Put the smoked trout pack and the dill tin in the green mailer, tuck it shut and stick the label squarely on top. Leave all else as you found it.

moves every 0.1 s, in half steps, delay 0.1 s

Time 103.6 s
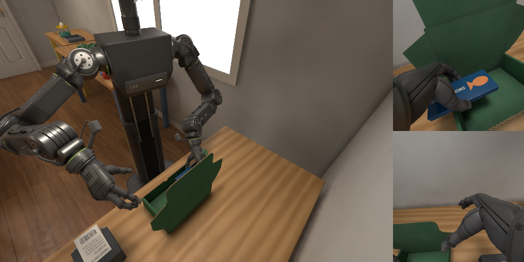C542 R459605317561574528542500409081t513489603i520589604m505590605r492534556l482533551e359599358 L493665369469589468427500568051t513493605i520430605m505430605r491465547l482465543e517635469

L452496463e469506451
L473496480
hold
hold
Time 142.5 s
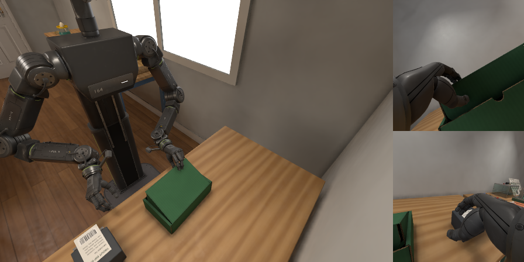C542 R426658334564572473498467406044t512511604i520568605m506567606r492534556l482533550e323628375 L481664377540559430453579539031t514483604i520439605m505439605r492466552l482467547e468639489

R458490500480502524500e476478490 L495502503518500522500t500501500i501499500m500499500
R444488501472502533500e469474491 L492504506525500529500t500501500i500498500m500499500
R438490500466504534500e468474493 L489508508529500533500t500501500i500498500m500498500
R440492499464502533500 L485518510531500537500t500501500i500498500m500499500
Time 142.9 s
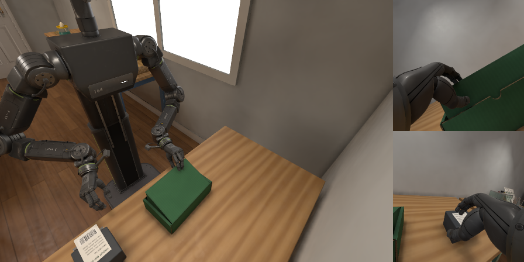C542 R418657334552577463503455411044t512511604i520568605m506567606r492534556l482533550e319625374 L480665378532571438443567548037t514485604i520437605m505435605r492466552l482467547e468638490

R442494498463502531500 L482528513531502539500t500505500i500495500m500495500r500500501
R442498498462500530500 L480536514527502535500t499511500i500488500m500490499r500500502l500500501
R446500497460498526500 L482538513524502530500t499513500i500487500m500487499
R447504494462494522500 L487538512m500489499r500500502l500500501
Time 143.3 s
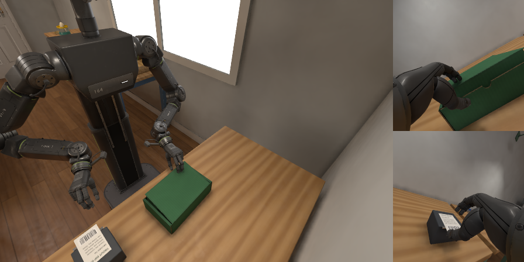C542 R408656333539575447512438422044t512511604i520568605m506567606r492534556l482533550e314621374 L476671380516585450432547557056t513494605i520426605m505423605r492466553l482467548e470638490

R450506492461490518500 L490536510510500510500l500500501
R455508488462486515500 L493530507r500500502l500500501
R458508486462480512500 L496522505m499501500l500500501
R460512482465476510500 L500514503m499503501
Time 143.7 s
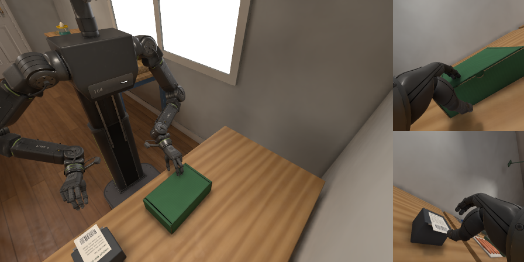C542 R400657330537566434523425438044t512511604i520568605m506567606r492534556l482533550e310615373 L475676381513588453431541559068t513499604i520422605m506415604r492466555l482467549e469638490

R462514478467472506500 Lm499505501l500500501
R466514473469466505500 Lm499507501
R470514472472464503500 Lm499508501
R479510481481472504500 Lm499509501
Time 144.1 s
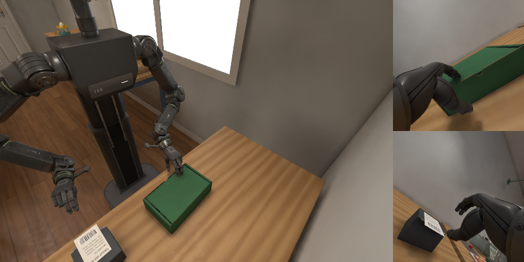C542 R395659326547555431535416458044t512511604i520568605m506567606r492534556l482533550e307608368 L475677381513587453431542559068t513499604i520422605m506416604r492466556l482467550e469638490

R487506489 Lm499510501
R496502498496494501500 Lm499511501
Lm499512501
R501498502 Lm499513501
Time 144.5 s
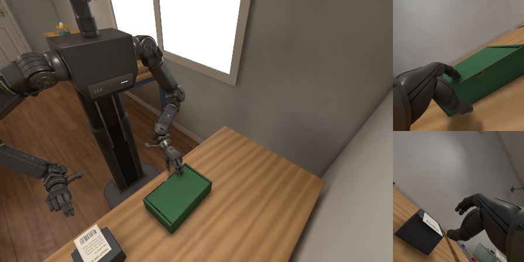C542 R393660324551552432539415464044t512511604i520568605m506567606r492534556l482533550e307606366 L475676381513587453431542559067t513499604i520422605m506417605r492466556l482467550e469638490

Lm499515501
Lm499515500
Lm499516500
Lm499517500
R501498502 Lm499518499
Lm499518499
Lm499519499
Lm498519499
hold
Lm498519498
Lm499520498
R506514498t500505500i500495500m500495500 L499494506503502508500t500494500i500505500m500510500
R516540488499500498500 L502472506506506518500m500507500e537480503
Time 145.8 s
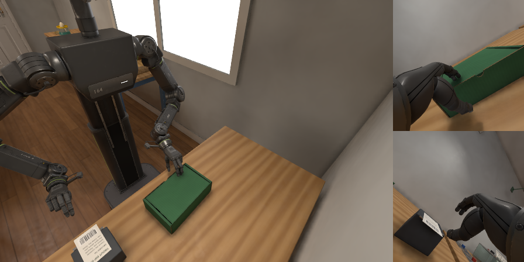C542 R394660324551552432538415464044t512511604i520568605m506567606r492534556l482533550e307607366 L475676381513587453431542559065t513499604i520422605m505421605r492466556l482467550e469638490

R529560479498502497500t500505500i500495500m500495500 L511454502508510529500t500494500i500505500
R541568471t500504500i500495500m500494500 L525442494507514534500t500495500i500505500m500505500
R546558465498500497500t500504500i500495500m500494500 L540448486507514534500t500495500i500505500m500505500
R548542461i500495500m500494500 L553458477508512531500t500495500i500505500m500505500
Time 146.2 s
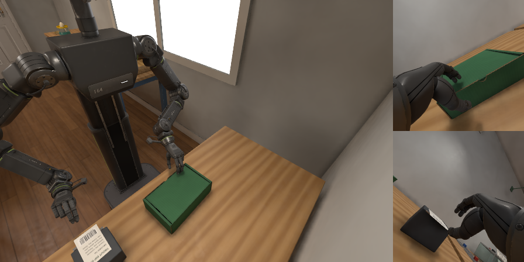C542 R398669320552550431537414465032t513517604i520561605m506560606r492534556l482533550e314618369 L477670381498590456429530564051t513492604i520429605m505429605r492466556l482467550e479633489

R543524464t500504500i500495500m500494500 L561468471507512530500t500495500i500505500m500505500
R533512471t500504500i500495500m500494500 L566476468507510527500i500505500m500505500
R522504482t500504500i500495500m500494500 L570478467506510525500t500496500i500505500m500505500
R512500489t500504500i500495500m500494500 L570478467506510525500t500496500i500505500m500505500
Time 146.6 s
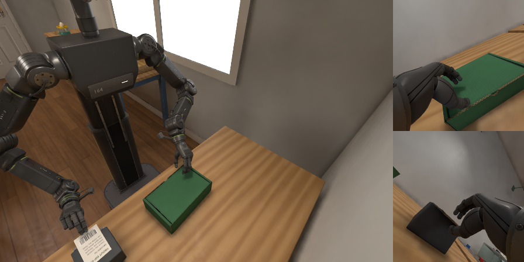C542 R405674314552549431536413466021t513521604i520555605m506553606r492534556l482533550e320622368 L486665376481590461430515569040t513487604i520435605m505435605r492466556l482467550e489625484

R507498495t500504500i500495500m500494500 L570478467506510525500t500496500i500505500m500505500e556444458
Rt500504500i500495500m500494500 L569478466505508524500t500496500i500505500m500505500e552444456
Rt500504500i500495500m500494499 L559482472504506519500t500496500i500505500m500505500e539454462
Rt500505500i500495500m500495499 L539486482502504513500t500496500i500505500m500505500
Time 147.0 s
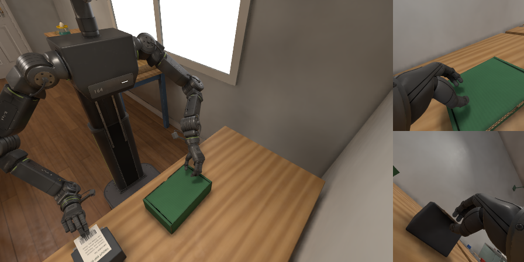C542 R406674313552550431536414465010t513525604i520549605m506546606r492534556l482533550e321623368 L497662370467588465432503574029t513483604i520441605m505441605r492466556l482467550e497617478

R500496503t500505500i500495500m500498500 Lt500496500i500505500m500505500
Rt500505500i500495500m500499500 Lt500496500i500505500m500505500
Rt500505500 Lt499496500i500505500m500505500
Rt500505500i500499499 Lt499496500i500505500m500505500
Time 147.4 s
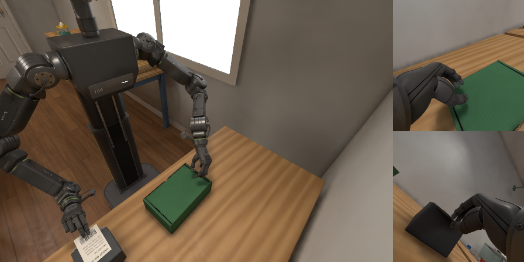C542 R406673313552550431536414465002t513529605i520545606m506544606r492534556l482533550e321623368 L500661369463587467433500574019t513478604i520447605m505447605r492466556l482467550e498615476

Rt500503499i499497499m499497499 Lt500496500i500505500m500505500
Rt500507497i498494498m499495498r500500499l500500499 Lt500495500i500505500m500505500
Rt501511495i498492497m499493496r500500497l500500498 Lt500495500i500506500m500505500
Rt501512496i498492497l501500498 Lt500495500i500506500m500505500
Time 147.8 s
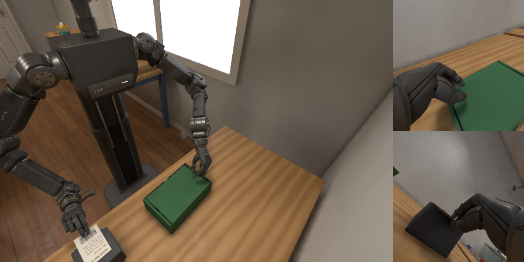C542 R406673313552550431536413465000t513531604i520544606m505543606r492534555l482533549e321623368 L500661369463587467433500574008t513473605i520453606m505453605r492466556l482467550e498615476

Rl501500498 Lt500495500m500505500
R500494500r500500498l501501498 Lt500495500
R503484500r500500498l500500498 Lt500495500
R507466495t501510496m499493497r500500498l500500498 Lt500495500
